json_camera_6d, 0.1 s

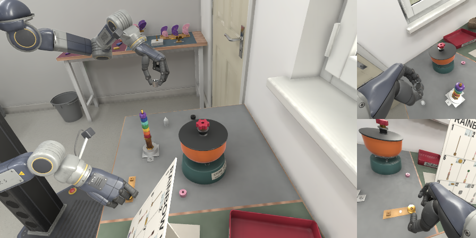R -161 218 646, 25 54 80, 89 20 -41, 29, tips 16 16 107, 16 77 107, 6 44 74, -10 40 66, -21 39 59. L -83 -139 791, 5 93 36, -99 0 14, 19, tips 15 -29 124, 24 -63 126, 5 -63 125, -10 -43 56, -22 -42 51. Base. Camera 585, -8 -81 -58
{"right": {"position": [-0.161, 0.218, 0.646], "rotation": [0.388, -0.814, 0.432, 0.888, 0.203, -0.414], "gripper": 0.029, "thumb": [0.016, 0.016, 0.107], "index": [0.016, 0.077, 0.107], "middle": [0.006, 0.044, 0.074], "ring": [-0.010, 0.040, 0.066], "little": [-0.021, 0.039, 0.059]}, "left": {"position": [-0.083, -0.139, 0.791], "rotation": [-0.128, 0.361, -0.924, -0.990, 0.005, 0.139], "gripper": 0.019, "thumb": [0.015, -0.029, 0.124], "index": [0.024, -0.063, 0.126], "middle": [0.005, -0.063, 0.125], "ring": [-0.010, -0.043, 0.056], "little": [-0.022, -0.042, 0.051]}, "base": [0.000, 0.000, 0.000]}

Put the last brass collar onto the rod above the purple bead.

{"right": {"position": [-0.158, 0.229, 0.657], "rotation": [0.388, -0.814, 0.432, 0.887, 0.204, -0.413], "gripper": 0.024, "thumb": [0.016, 0.021, 0.106], "index": [0.017, 0.071, 0.106], "middle": [0.006, 0.044, 0.072], "ring": [-0.010, 0.040, 0.064], "little": [-0.021, 0.040, 0.058]}, "left": {"position": [-0.084, -0.139, 0.791], "rotation": [-0.128, 0.361, -0.924, -0.990, 0.005, 0.140], "gripper": 0.004, "thumb": [0.017, -0.043, 0.120], "index": [0.022, -0.054, 0.123], "middle": [0.005, -0.057, 0.123], "ring": [-0.010, -0.043, 0.056], "little": [-0.021, -0.041, 0.052]}, "base": [0.000, 0.000, 0.000]}
